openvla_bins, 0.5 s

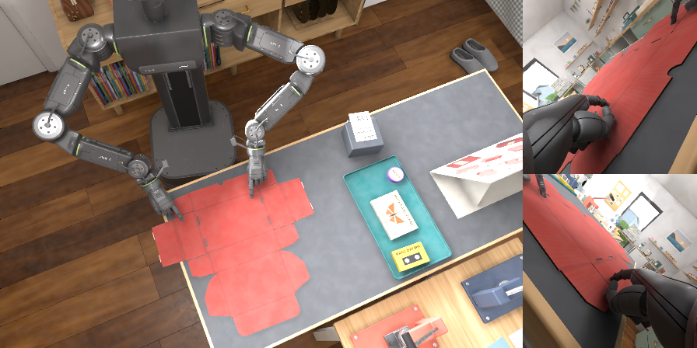R -314 129 1495, 10 57 82, 57 64 -51, 0, tips 27 66 79, 25 96 100, 4 34 54, -8 32 50, -19 31 46. L -25 33 1541, 2 59 81, -5 -80 59, 0, tips 28 -66 79, 25 -97 100, 5 -34 54, -9 -32 49, -19 -31 46. Base. Camera 1440, 3 -36 -93

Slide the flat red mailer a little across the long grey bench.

107 96 140 128 128 128 0 128 128 128 127 125 129 128 128 128 128 128 128 128 128 128 109 103 137 128 127 128 0 128 128 128 128 132 129 128 128 128 128 128 128 128 128 128 128 128 128
